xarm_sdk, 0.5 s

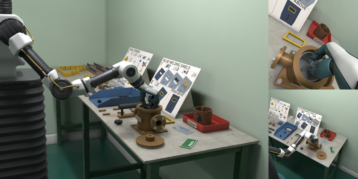R 604 -394 108, 4 3 -100, 99 -9 4, 8, tips 15 34 125, 24 56 126, 6 59 125, -10 43 56, -22 42 51. Base. Camera -55 -1767 577, 38 89 -24, 92 -39 2
arm.set_servo_cartesian([604.4, -394.4, 108.3, 177.9, -1.8, 84.7])
arm.set_gripper_position(73)
arm.move_thumb(15.2, 34.2, 124.6)
arm.move_index(23.8, 56.1, 125.8)
arm.move_middle(6.3, 58.9, 125.0)
arm.move_ring(-10.2, 42.7, 55.5)
arm.move_little(-21.8, 41.8, 50.6)
base.move(0.0, 0.0, 0.0)

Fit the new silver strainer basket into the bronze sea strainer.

arm.set_servo_cartesian([603.9, -394.8, 103.9, 177.8, -1.8, 84.2])
arm.set_gripper_position(91)
arm.move_thumb(15.2, 32.2, 124.5)
arm.move_index(23.8, 58.3, 125.8)
arm.move_middle(6.3, 61.1, 125.0)
arm.move_ring(-10.5, 42.5, 55.6)
arm.move_little(-21.4, 41.8, 50.6)
base.move(0.1, -0.1, 0.0)
